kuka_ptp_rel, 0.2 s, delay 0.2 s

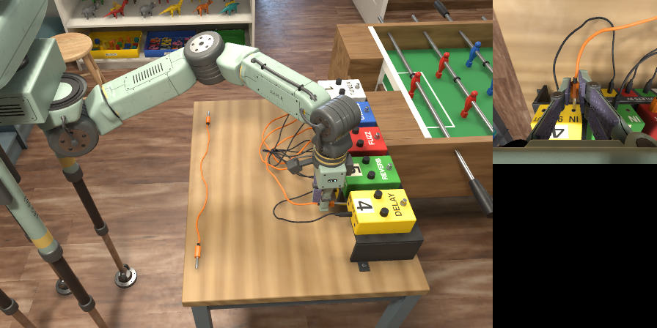R joints -19 109 91 75 -106 -93 -54, 799 -198 117, 5 0 -100, 4 100 0, 12. Torso joints 612. Base. Camera 583 -745 843, 5 68 -73, 100 -8 0

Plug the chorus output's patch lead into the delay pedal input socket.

PTP_REL {A1 1.45, A2 -0.55, A3 0.29, A4 -3.22, A5 0.88, A6 -0.17, A7 1.64}
GRIP(0.0)
